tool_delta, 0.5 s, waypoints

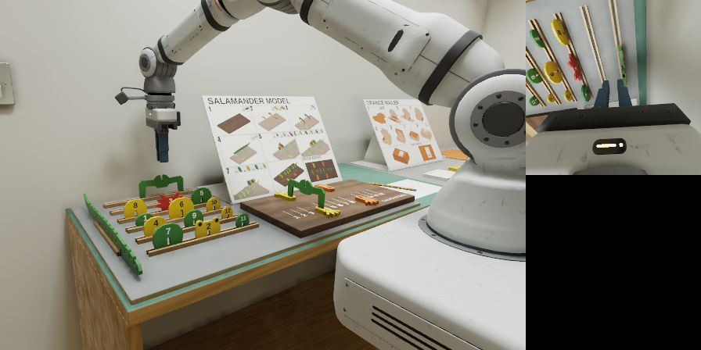R -248 169 854, 0 100 0, -52 0 85, 14. Base. Camera 293, 1 24 97, 100 -2 0

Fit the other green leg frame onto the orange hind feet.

R497522526499500489500 B500500500
